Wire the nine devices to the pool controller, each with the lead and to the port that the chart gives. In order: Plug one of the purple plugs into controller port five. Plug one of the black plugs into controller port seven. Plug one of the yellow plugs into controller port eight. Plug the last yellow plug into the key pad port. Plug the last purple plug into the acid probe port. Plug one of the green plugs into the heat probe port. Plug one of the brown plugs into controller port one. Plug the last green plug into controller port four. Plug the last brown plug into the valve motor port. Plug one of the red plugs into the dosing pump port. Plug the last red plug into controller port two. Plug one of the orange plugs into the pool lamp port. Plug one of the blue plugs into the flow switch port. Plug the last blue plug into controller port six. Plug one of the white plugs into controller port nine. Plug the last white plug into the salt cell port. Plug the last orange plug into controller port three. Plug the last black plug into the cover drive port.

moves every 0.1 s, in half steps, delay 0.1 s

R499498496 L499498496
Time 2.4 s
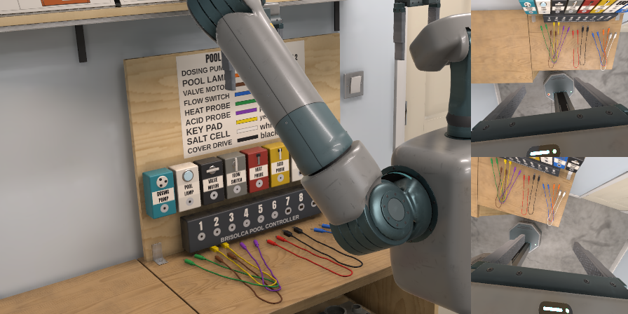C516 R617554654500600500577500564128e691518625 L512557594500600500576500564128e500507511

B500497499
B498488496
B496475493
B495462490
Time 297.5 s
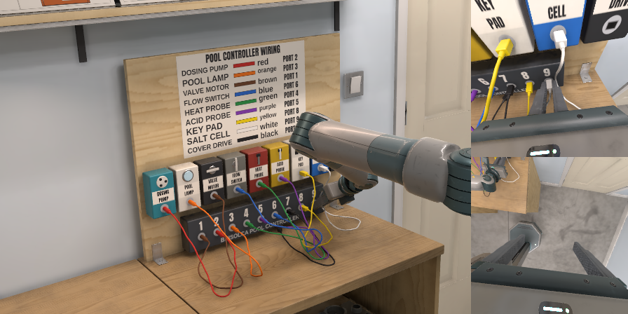C516 R694554684500600500584500554128e763518646 L558678716456559568584500554014e546592612

hold
hold
L497498503502500499510
L499496498502500499509
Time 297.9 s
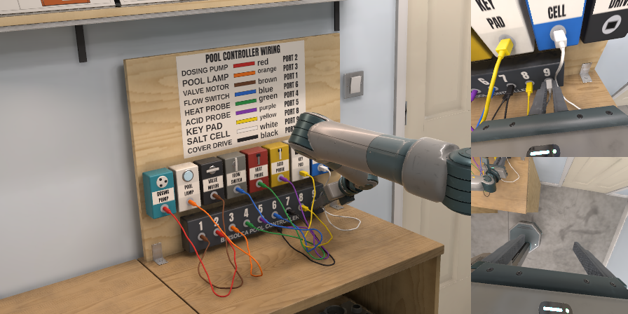C516 R695554684500600500584500554128e763518646 L558678716456559568584500554014e546592612

L505484488
L515468471
L524442457e489454488
L533422444e488436485
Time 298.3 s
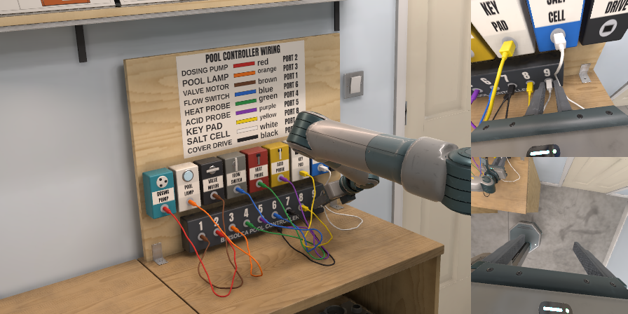C516 R694554684500600500584500554128e763518645 L560675713456558568584500554023e544590610

L537410437e489426482
L541408434498500501492e488426478
L541408434e493428479
L540410430e492432477
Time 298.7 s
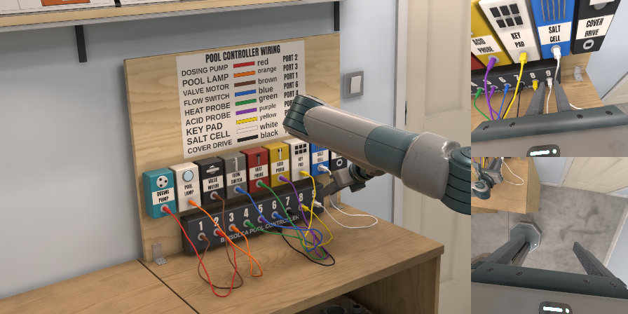C516 R695554684500600500584500554128e764518645 L565662705456558569584500554015e543581608

L530426416498498499500e486436471
L519446400495496495500e478448464
L501482384490492492500e466466457
L483514372485490491500e457488453
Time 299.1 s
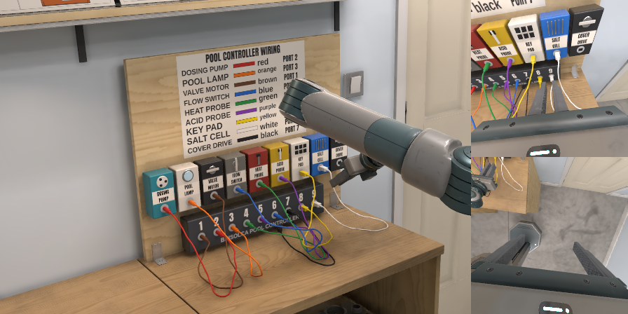C516 R695554684500600500584500554128e764518646 L570651692457560567584500554015e541570603

L471540365483490490500e449500447
L464550363482490488500e446514444
L464554363482488488500e443516440
L464554363482488488500e445522440
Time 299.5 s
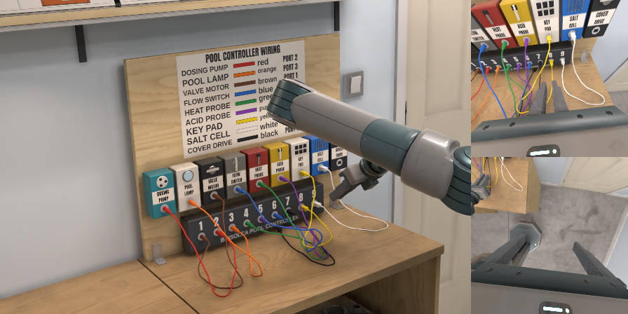C516 R694554684500600500584500554128e763518646 L566658669457569559581500559015e531569592

L464556363482488488500e444524434
L464556363482488488500e443526430
L465556364484488486500e445528425
L464558371484488488500e440546419
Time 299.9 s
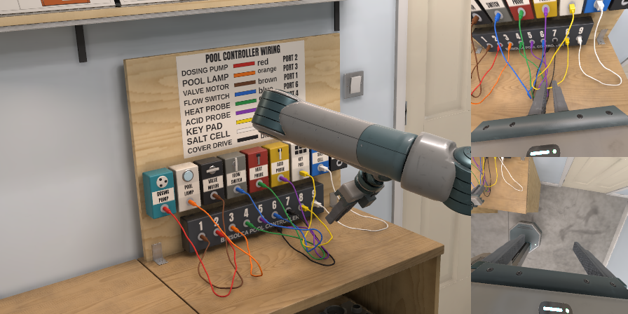C516 R694554684500600500584500554128e764518646 L560667648459576550577500564015e522573582

L462568400487490489500e443568422
L459576436490494492500e457578439
L462574475493496496500
L469562500
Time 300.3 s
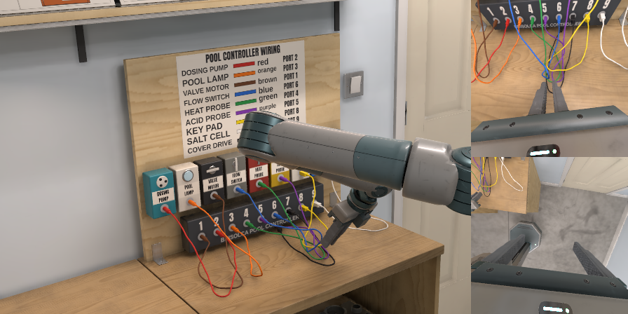C516 R694554684500600500584500554128e763518646 L554678635461581543574500567015e514583571

L481538507
hold
hold
L499500498
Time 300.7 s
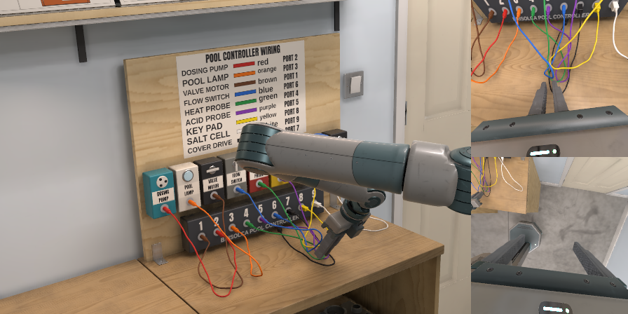C516 R694554684500600500584500554128e763518646 L552683636461582542574500568015e514587570

hold
hold
L495514505499492498500
L490530511501488498500
L487536514499488498500
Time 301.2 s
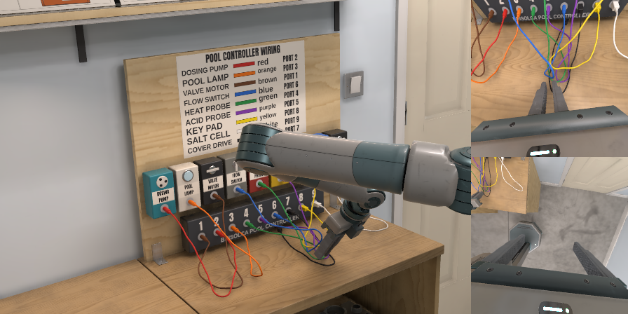C516 R694554684500600500584500554128e763518646 L552683636461582542573500568015e514587571

L487532514500492500500
L490518509
hold
hold
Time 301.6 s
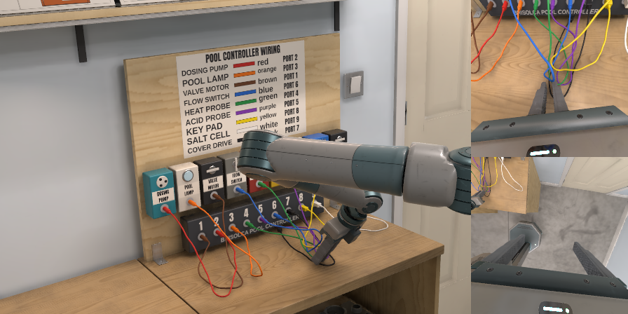C516 R694554684500600500584500554128e763518646 L550689639459582540569500572015e515592573

L499500498502500499485
hold
hold
hold
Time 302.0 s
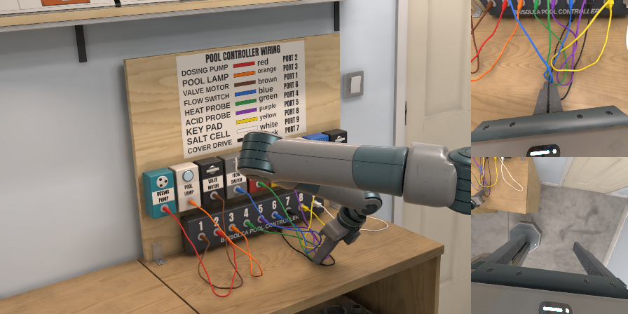C516 R694554684500600500584500554128e763518646 L549689639459582540569499572002e515592572

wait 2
L520498489500486500500e514504529
L536496478500472500500e531514556
L545496474500464500500e536516567
L542496477500466500500e534520561
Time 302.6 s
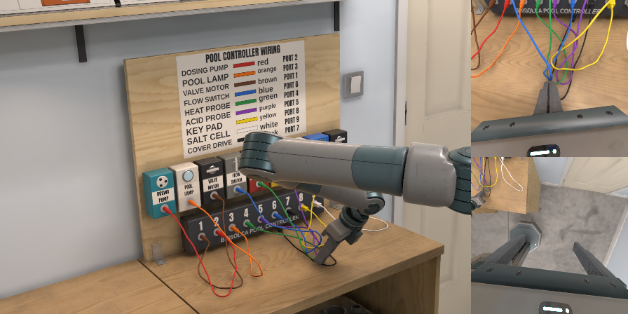C516 R694554684500600500584500554128e764518646 L552689637456582537563499578002e517594578

L527498483e523516540
L514498490500488500500
hold
hold
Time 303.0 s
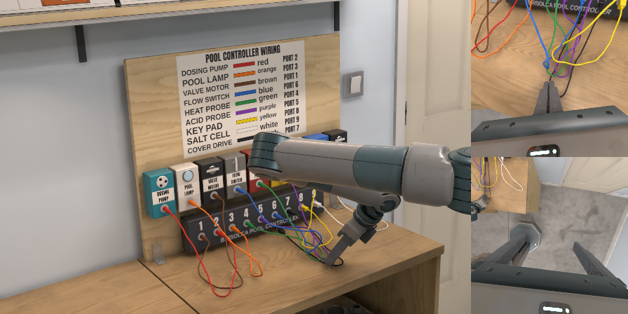C516 R695554684500600500584500554128e763518646 L557689635452582531553499585002e520595583

hold
hold
L505498497500492500500
L509498496500484500500
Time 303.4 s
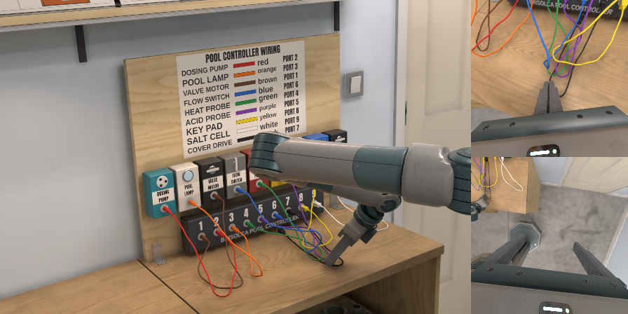C516 R694554684500600500584500554128e763518646 L557689635452582531553499585002e520595583

L517498494500472500500
L521498493498464501500
L524498490498460501500
L524498490500456500500
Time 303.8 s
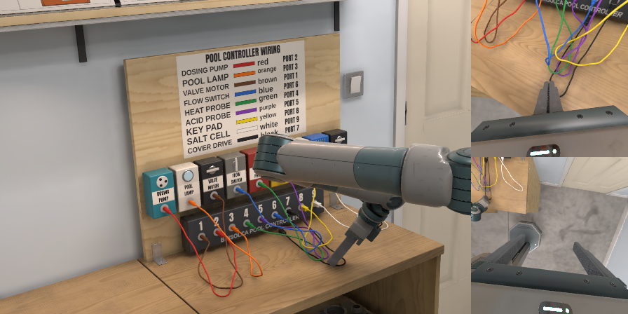C516 R694554684500600500584500554128e763518646 L560689634447582521537500593002e524599589

L526498489500456500500e536522544
L526498489500456500500e536518542
L529498491500456500500
L528500489500456500500
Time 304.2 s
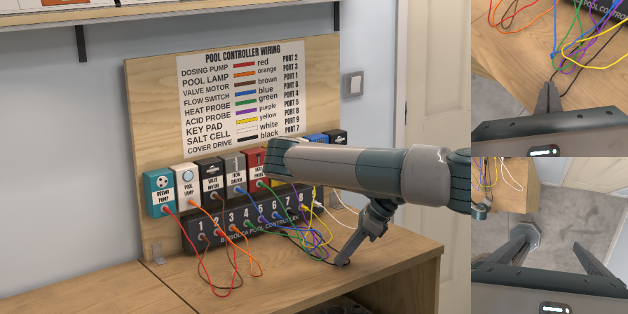C516 R694554684500600500584500554128e763518646 L564689633443582508513500599002e530602596

L528498489500456500500
L526498489500456500500e533512533
L524498490500462500500e531498531
L520498491500468500500e528484530
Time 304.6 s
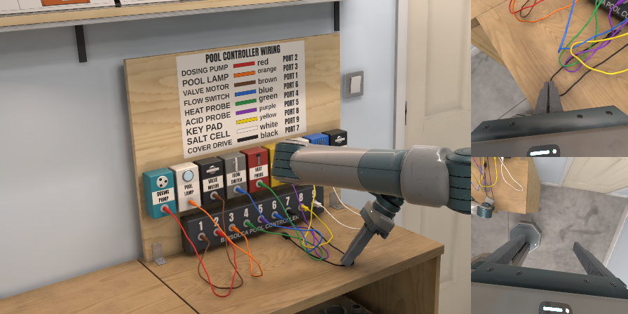C516 R694554684500600500584500554128e764518646 L568689632443582494489500599002e535604601

L513498495500480500500
hold
hold
hold
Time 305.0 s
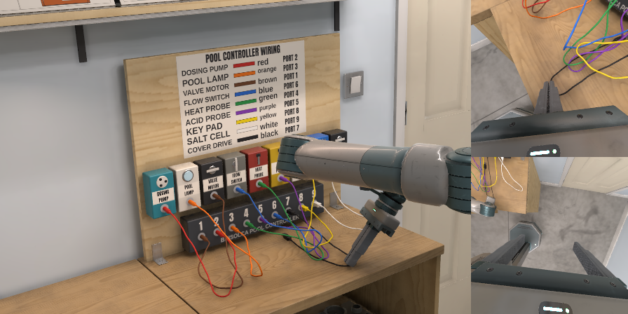C516 R695554684500600500584500554128e764518646 L570689631444582489481500598002e537603603

hold
hold
L514498505500498500500
L527498516
L547498531500496500500
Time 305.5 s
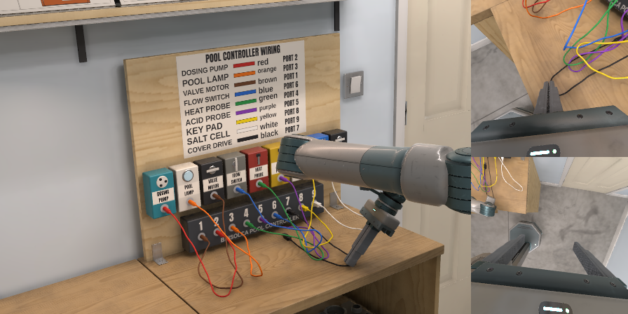C516 R694554684500600500584500554128e764518646 L570688631444582489480500598002e537603603

L561498542500494500500
L571500550500492500500
L572500556500492500500
L569500559502492499500e576506553
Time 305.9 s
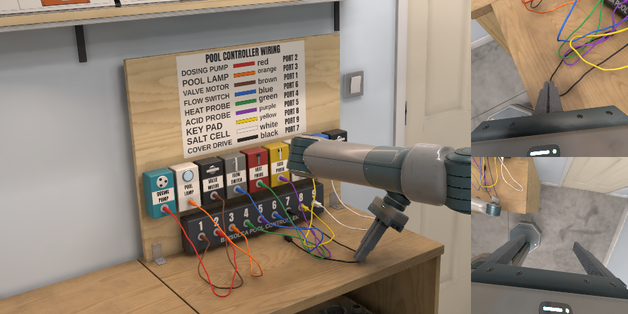C516 R695554684500600500584500554128e764518646 L578688637444582487477501597002e545605610

L564498562502494499500e581476556
L556498556502494499500e577462550
L545496546e571456544
Re497498505 L528496528e546468527
